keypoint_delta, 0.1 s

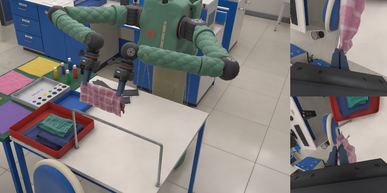R -267 834 1356, -22 89 -40, 43 46 78, 8. L -90 834 1257, -22 89 -40, 48 46 75, 2. Base. Camera 1242, 2 56 83, 100 -4 0

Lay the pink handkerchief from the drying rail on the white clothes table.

R509520502502502505499498498 L510519502498500498502504504
